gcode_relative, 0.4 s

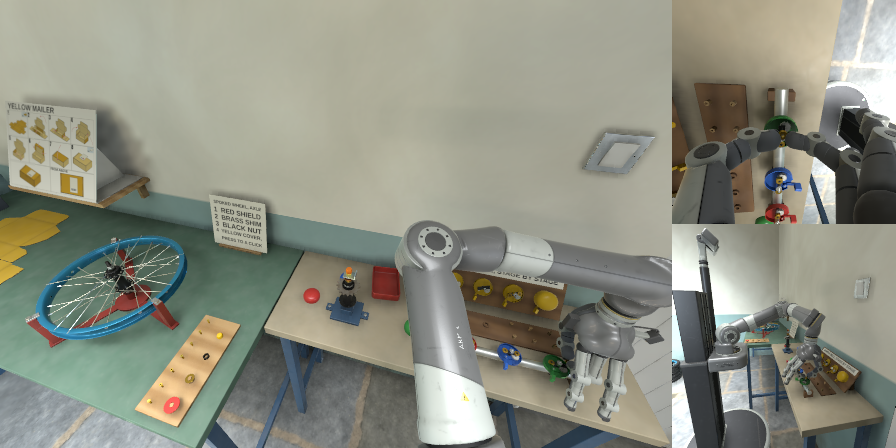R 435 -301 78, -8 1 -100, -99 6 8, 5, tips 0 -16 158, 30 101 173, 0 12 160, -30 100 173. Base. Camera 24 175 735, 76 17 -62, 22 -98 0

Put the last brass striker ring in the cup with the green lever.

G91 G1 X0.2 Y0.9 Z-9.1 A0.0 B0.0 C0.0 S0.0
